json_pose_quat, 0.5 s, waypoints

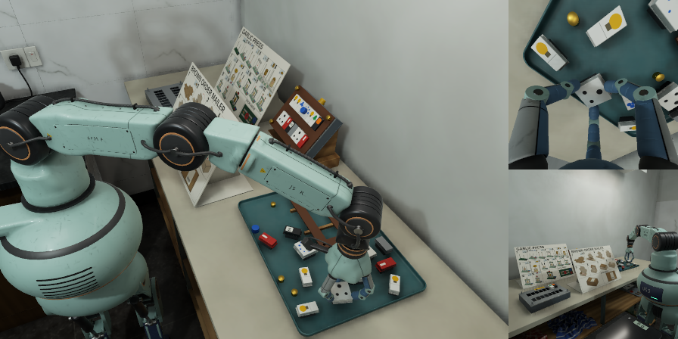R -409 -582 52, 0 0 -100, 30 -96 0, 44, tips 0 -31 146, 23 13 145, -27 17 146. Base. Camera -795 -256 792, 73 -23 -64, -30 -95 0
{"arm": {"position": [-0.409, -0.582, 0.052], "rotation": [0.001, 0.989, 0.149, 0.002], "gripper": 0.044, "thumb": [0.000, -0.031, 0.146], "index": [0.023, 0.013, 0.145], "middle": [-0.027, 0.017, 0.146]}, "base": [0.000, 0.000, 0.000]}

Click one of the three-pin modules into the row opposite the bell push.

{"arm": {"position": [-0.290, -0.476, 0.137], "rotation": [0.001, 0.997, 0.076, -0.001], "gripper": 0.029, "thumb": [0.000, -0.017, 0.141], "index": [0.012, 0.007, 0.140], "middle": [-0.012, 0.002, 0.138]}}
